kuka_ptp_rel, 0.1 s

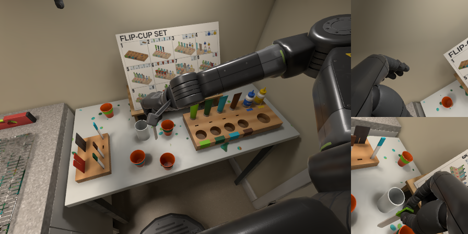R joints 102 39 -113 123 50 -49 67, 425 -53 182, 6 5 -100, 82 57 8, 0, tips 15 40 124, 17 54 125, 6 45 63, -11 42 56, -22 42 51. L joints 106 13 -55 62 56 -104 39, 582 92 514, 0 0 -100, -100 0 0, 96, tips 15 12 123, 21 -106 124, 4 -106 125, -13 -107 122, -28 -104 102. Torso joints 354. Base. Head -17 50. Camera 70 -24 621, 61 -19 -77, -29 -96 0

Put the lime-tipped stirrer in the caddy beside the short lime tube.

R: PTP_REL {A1 -0.09, A2 2.91, A3 0.14, A4 1.18, A5 -0.82, A6 -2.10, A7 1.76}
